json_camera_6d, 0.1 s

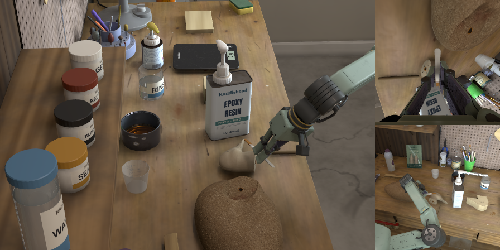R 189 70 1559, -47 56 68, -85 -8 -52, 8. Base. Camera 1980, 0 -81 -59
{"arm": {"position": [0.189, 0.070, 1.559], "rotation": [0.231, 0.826, -0.513, -0.850, -0.085, -0.520], "gripper": 0.008}, "base": [0.000, 0.000, 0.000]}

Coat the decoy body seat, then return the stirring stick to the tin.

{"arm": {"position": [0.132, 0.063, 1.563], "rotation": [-0.071, 0.800, -0.596, -0.861, -0.351, -0.369], "gripper": 0.000}, "base": [0.000, 0.000, 0.000]}
